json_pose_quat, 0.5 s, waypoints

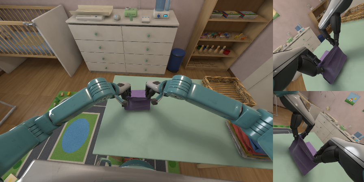R 460 -29 916, -1 15 -99, 89 45 6, 0, tips 14 43 126, 21 50 125, 2 51 127. L 448 81 907, 2 -13 -99, -96 28 -6, 0, tips 16 -38 125, 22 -51 126, 3 -48 125. Base. Camera 136 6 1375, 61 5 -79, 9 -100 0
{"right": {"position": [0.460, -0.029, 0.916], "rotation": [0.044, -0.519, -0.851, -0.064], "gripper": 0.000, "thumb": [0.014, 0.043, 0.126], "index": [0.021, 0.050, 0.125], "middle": [0.002, 0.051, 0.127]}, "left": {"position": [0.448, 0.081, 0.907], "rotation": [0.032, 0.599, -0.798, 0.060], "gripper": 0.000, "thumb": [0.016, -0.038, 0.125], "index": [0.022, -0.051, 0.126], "middle": [0.003, -0.048, 0.125]}, "base": [0.000, 0.000, 0.000]}

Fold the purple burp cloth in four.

{"right": {"position": [0.487, -0.026, 0.907], "rotation": [0.058, -0.519, -0.852, -0.036], "thumb": [0.018, 0.074, 0.112], "index": [0.019, 0.031, 0.116], "middle": [0.005, 0.038, 0.120]}, "left": {"position": [0.471, 0.084, 0.898], "rotation": [0.055, 0.601, -0.797, 0.033], "thumb": [0.018, -0.067, 0.112], "index": [0.019, -0.031, 0.116], "middle": [0.005, -0.040, 0.120]}}
